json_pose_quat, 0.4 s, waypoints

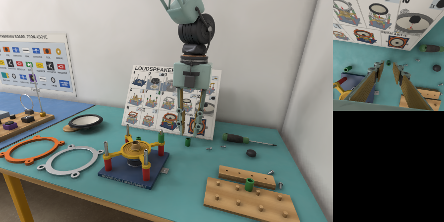R 703 -468 73, -1 0 -100, 0 -100 -1, 36. Camera 96 -565 375, 89 27 -36, 30 -95 2
{"arm": {"position": [0.703, -0.468, 0.073], "rotation": [0.002, -1.000, -0.002, 0.005], "gripper": 0.036}}

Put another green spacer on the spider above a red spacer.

{"arm": {"position": [0.703, -0.468, 0.036], "rotation": [-0.001, -1.000, -0.002, -0.001]}}
